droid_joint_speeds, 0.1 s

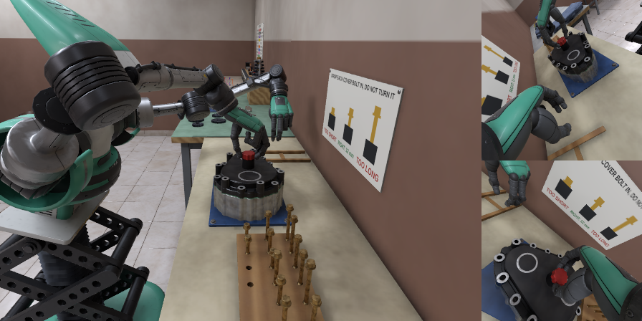R joints 151 30 -110 109 90 -71 76, 536 -23 145, -1 0 -100, 100 5 -1, 29, tips 14 25 124, 24 69 125, 7 69 125, -10 43 56, -22 42 51. L joints 105 32 -54 49 100 -103 -67, 646 225 119, -1 2 -100, 0 100 2, 30, tips 15 -24 124, 24 -69 125, 6 -69 125, -10 -40 66, -21 -39 60. Torso joints 115. Base. Camera 485 -762 429, 4 92 -38, 100 -4 1

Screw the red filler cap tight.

[-0.04, -0.72, -0.04, -0.63, 0.37, -1.06, 1.66, 0.86, 0.000, 0.000, 0.000, 0.000, 0.000, 0.000, 0.000, 0.000, 0.000, 0.000, 0.000, 0.000, 0.000, 0.000, 0.000, 0.00, 0.00, 0.00, 0.00, 0.00, 0.00, 0.00, 0.69, 0.000, 0.000, 0.000, 0.000, 0.000, 0.000, 0.000, 0.000, 0.000, 0.000, 0.000, 0.000, 0.000, 0.000, 0.000, 0.001, 0.000, 0.000, 0.00]
